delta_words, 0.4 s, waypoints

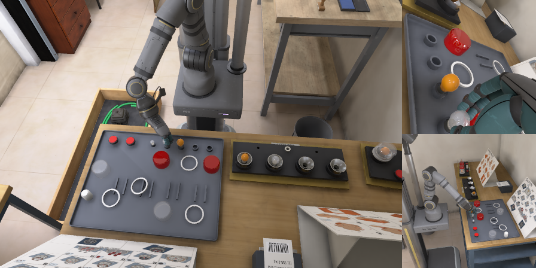R -146 807 509, 0 100 0, 56 0 -83, 17, tips 13 24 105, 20 54 106, 5 54 106. Base. Camera 1735, -2 83 55, 100 3 0

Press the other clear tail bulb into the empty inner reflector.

R right 11 up 67 near 3 close 15t501507498i499495499m500497499 B500500500
